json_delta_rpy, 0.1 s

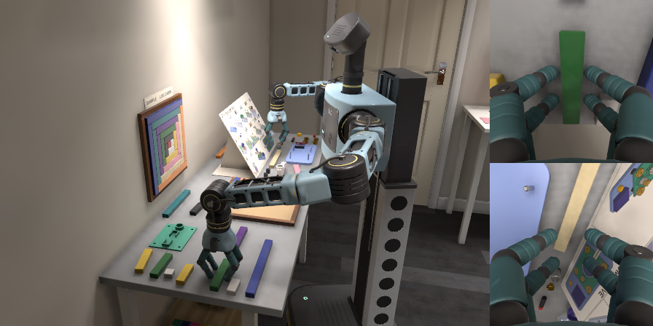R 242 -440 91, 0 0 -100, 100 6 0, 28, tips 19 -22 131, 19 22 131, -19 22 131, -19 -22 131. L 482 405 18, 0 0 -100, -96 30 0, 27, tips 18 22 131, 19 -22 131, -19 -22 131, -19 23 131. Base. Camera 442 1252 675, -3 -92 -38, -100 4 -1

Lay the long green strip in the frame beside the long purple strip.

{"left": {"grip": 0.23, "thumb": {"thumb_x": 0.0, "thumb_y": -2.6, "thumb_z": 0.0}, "index": {"index_x": 0.0, "index_y": 2.7, "index_z": 0.0}, "middle": {"middle_x": 0.0, "middle_y": 2.5, "middle_z": 0.0}, "ring": {"ring_x": 0.0, "ring_y": -2.1, "ring_z": -0.3}}}
